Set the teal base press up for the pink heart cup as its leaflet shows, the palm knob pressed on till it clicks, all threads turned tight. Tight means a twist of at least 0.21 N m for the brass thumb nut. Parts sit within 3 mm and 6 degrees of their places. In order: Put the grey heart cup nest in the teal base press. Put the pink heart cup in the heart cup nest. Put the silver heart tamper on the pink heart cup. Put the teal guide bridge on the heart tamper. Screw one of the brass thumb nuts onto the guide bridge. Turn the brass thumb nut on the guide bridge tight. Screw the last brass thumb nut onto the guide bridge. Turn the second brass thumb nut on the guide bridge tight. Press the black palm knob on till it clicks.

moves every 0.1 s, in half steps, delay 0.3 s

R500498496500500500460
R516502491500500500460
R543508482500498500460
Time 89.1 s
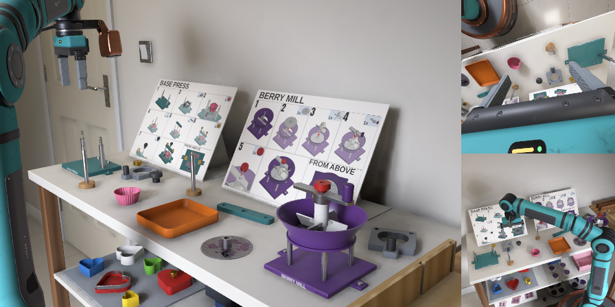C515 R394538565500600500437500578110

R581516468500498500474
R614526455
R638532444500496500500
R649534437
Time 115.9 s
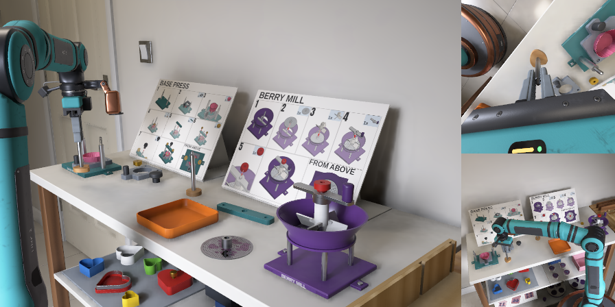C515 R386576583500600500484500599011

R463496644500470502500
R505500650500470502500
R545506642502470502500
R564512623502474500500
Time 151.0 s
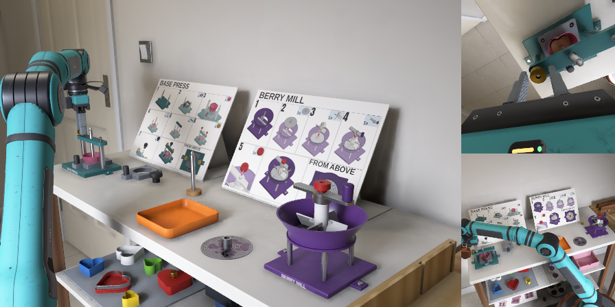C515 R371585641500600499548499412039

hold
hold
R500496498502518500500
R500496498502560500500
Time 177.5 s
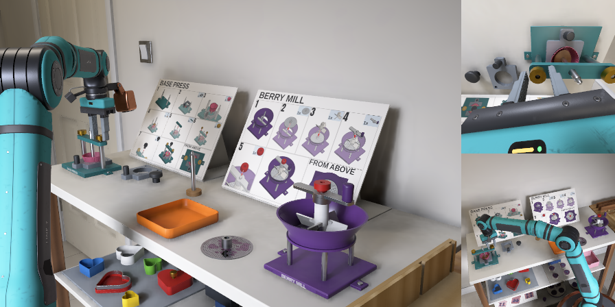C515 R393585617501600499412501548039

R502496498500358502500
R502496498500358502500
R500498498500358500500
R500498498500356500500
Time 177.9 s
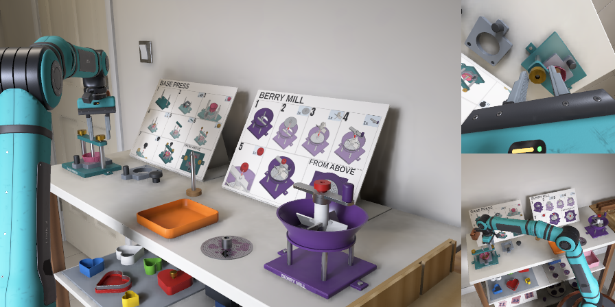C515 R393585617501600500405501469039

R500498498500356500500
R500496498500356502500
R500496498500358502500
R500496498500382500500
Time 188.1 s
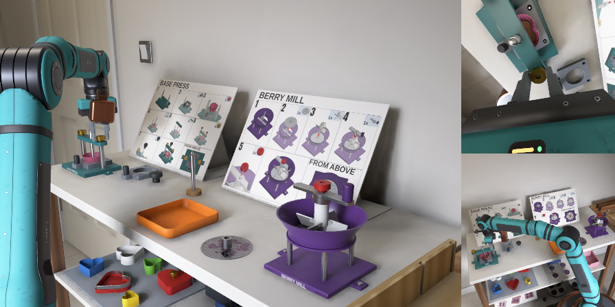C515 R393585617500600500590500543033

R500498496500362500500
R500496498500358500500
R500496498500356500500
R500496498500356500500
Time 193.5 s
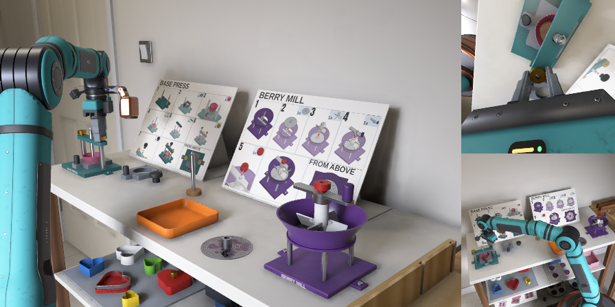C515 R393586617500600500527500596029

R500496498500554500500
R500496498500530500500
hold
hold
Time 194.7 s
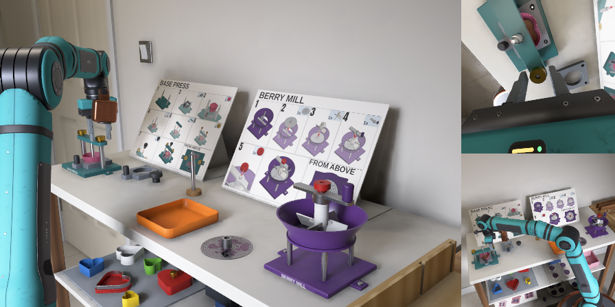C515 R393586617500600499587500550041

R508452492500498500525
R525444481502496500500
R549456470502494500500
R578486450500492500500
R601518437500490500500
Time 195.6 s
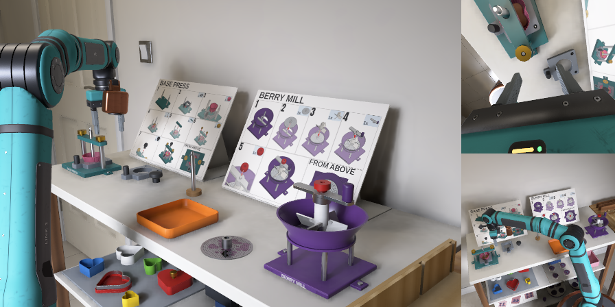C515 R404579610500600500584500554066

R613562429500488498500
R601558435500490498500
R578552450500492498500
R552544466
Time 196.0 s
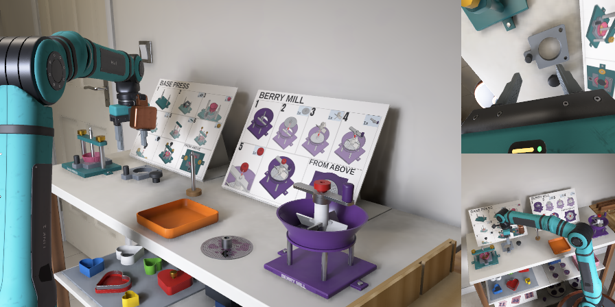C515 R424589598500600500580500560066

R529528481
hold
hold
hold
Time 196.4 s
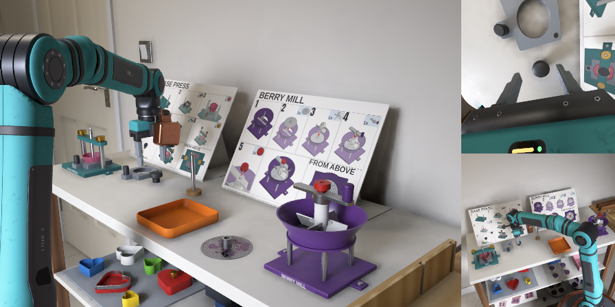C515 R438598590500600500577500564066

hold
R500516498
R500532498502500500490
R500542498
R500538498
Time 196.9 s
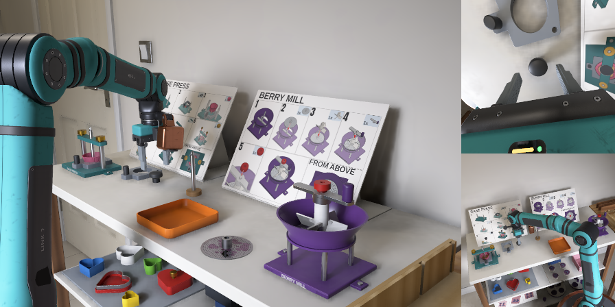C515 R440600589500600500577500564066

R498524498
R498512498
hold
hold
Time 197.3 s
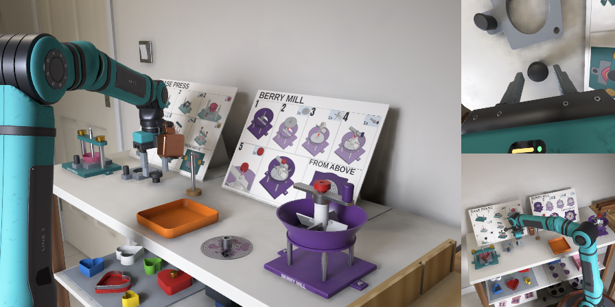C515 R440606589500600501577499564056

R500498498500500500460
R500498498500500500460
R500496498500500500460
R500496498500500500490
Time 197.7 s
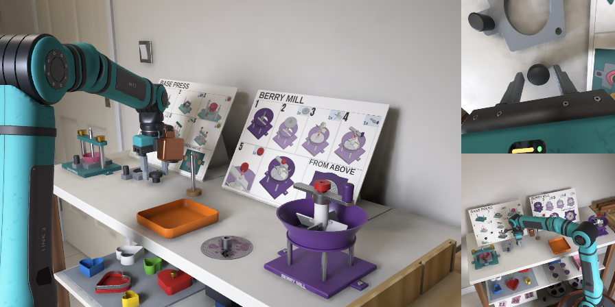C515 R440608589500600501577499564056

R500496498500500500490
R500496498500500500490
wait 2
R500498496
hold
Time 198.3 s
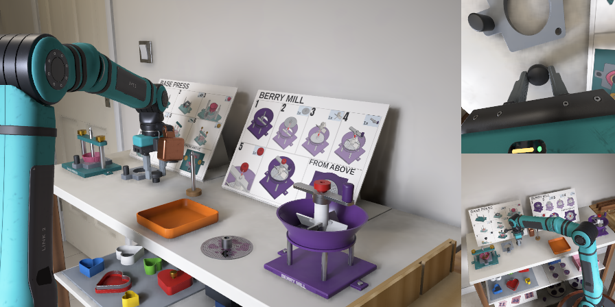C515 R440608589500600500577499564038

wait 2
R500468498
R498436500
R484398509
R465376522
R436376543
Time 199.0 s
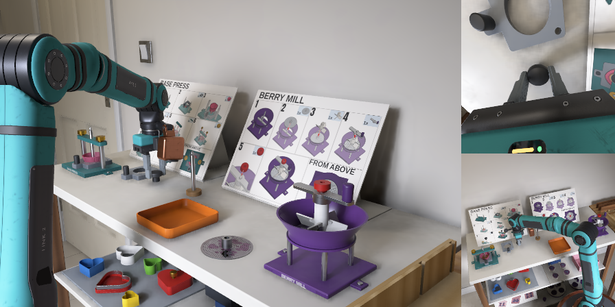C515 R440606589500600500577499564038

R409390560
R387416575
R376436584500498502500
R368446588
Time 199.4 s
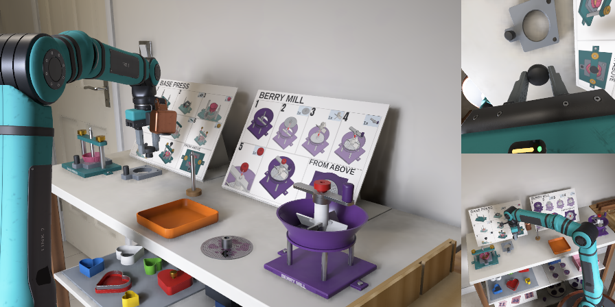C515 R433587593501600500577499564038

R366452590
R364454590
R366456588
R372462584500500502500
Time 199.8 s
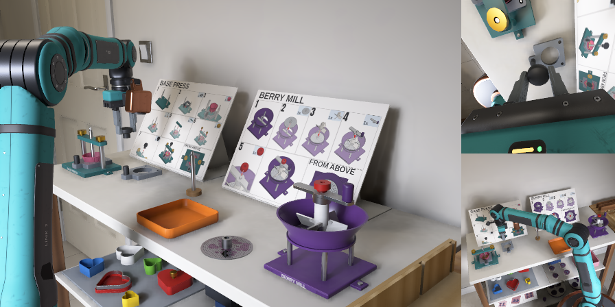C515 R414577607501600500576499565038

R383472577
R409492560
R438510539
R465514520
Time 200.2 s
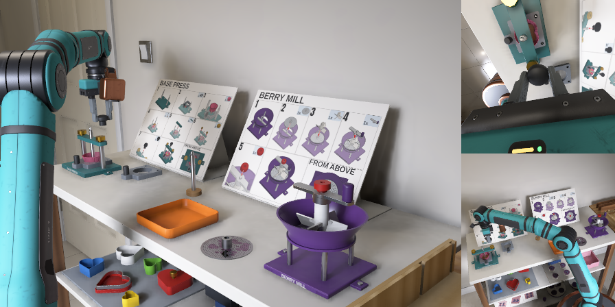C515 R392570622501600500576500565038

hold
hold
hold
hold
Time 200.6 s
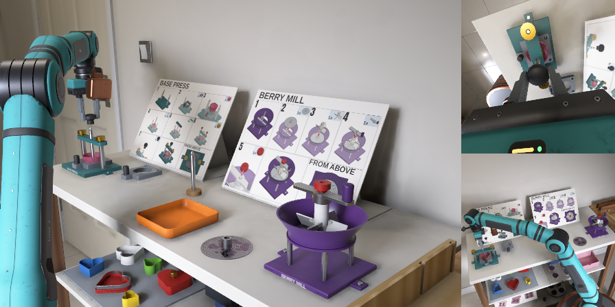C515 R382571629500600500576500565038

hold
R500500498
R500504498
R500508498
R500510496
R500510496
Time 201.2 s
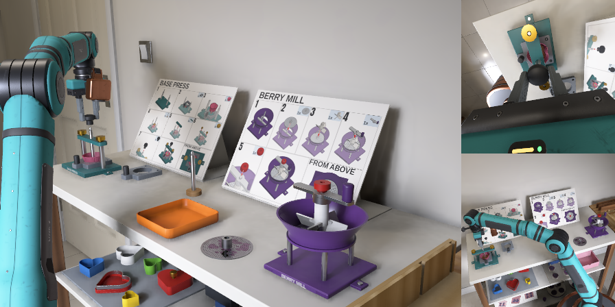C515 R382572629500600500576500565038

R500508496
R500508498
R500510498
R500512498
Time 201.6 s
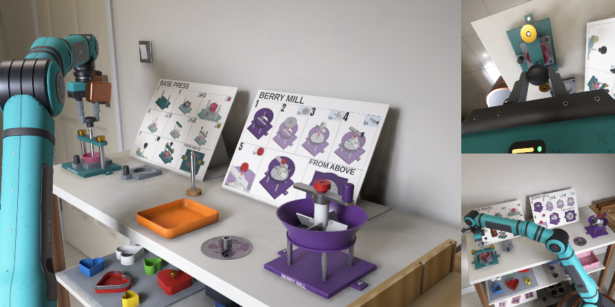C515 R382574629500600500576500565038

R500512498
R500510498
R500512498
R498516498
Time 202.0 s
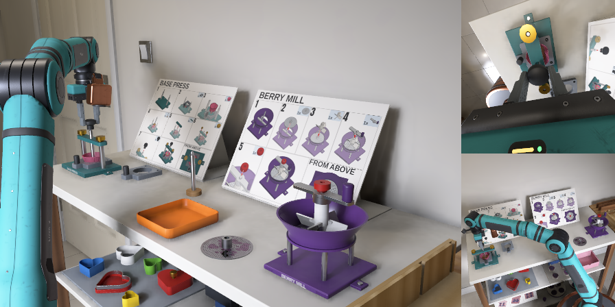C515 R382576629500600500576500565038

R500520498
R500522498
hold
hold
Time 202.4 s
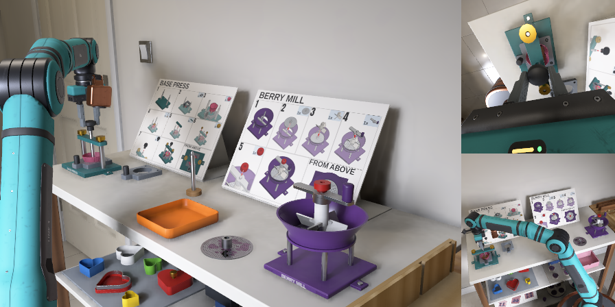C515 R382576629500600500576500565038

hold
R500498498500500500500
hold
hold
hold
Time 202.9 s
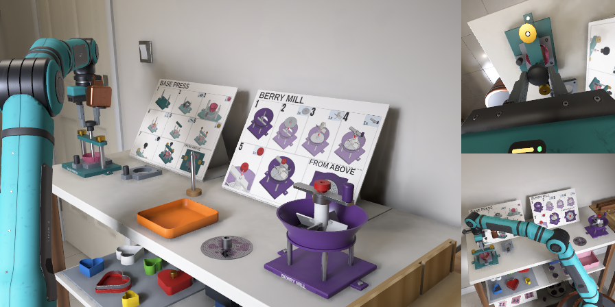C515 R382576629500600501576499565038

R500496496
hold
hold
hold
R500496496500500500523
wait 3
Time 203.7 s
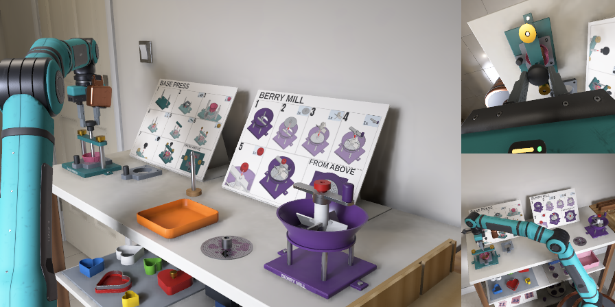C515 R382576629500600501576499565038

R500494498
R498484498
R498468498
R498438498
R500416498
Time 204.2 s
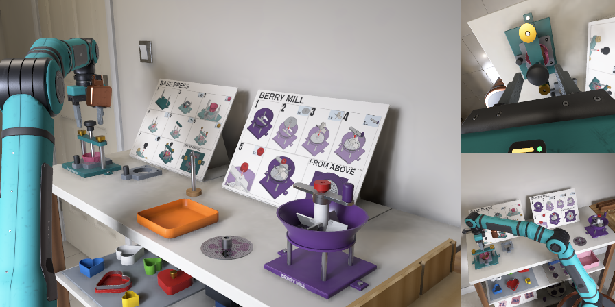C515 R382576629500600501576500565061

R500414498
R500428498
R500454498
hold
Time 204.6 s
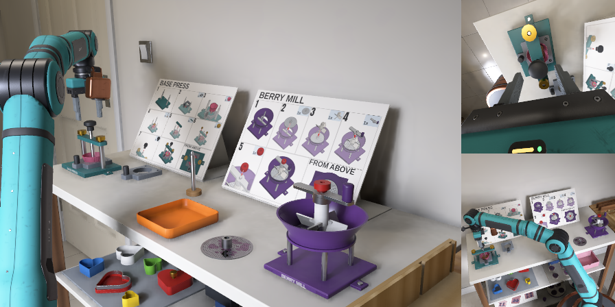C515 R382568629500600501576500565061

hold
hold
hold
hold
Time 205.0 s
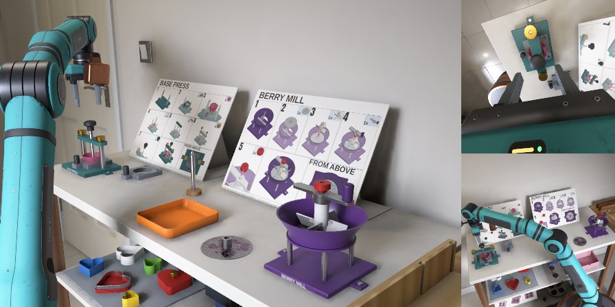C515 R382560629500600500576500565061

hold
hold
hold
hold
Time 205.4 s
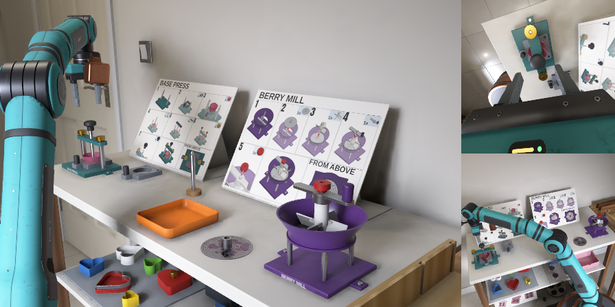C515 R382559629500600500576500565061

hold
hold
hold
hold
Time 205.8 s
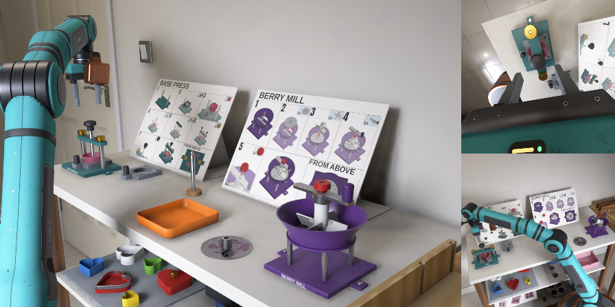C515 R382559629500600500576500565061

done
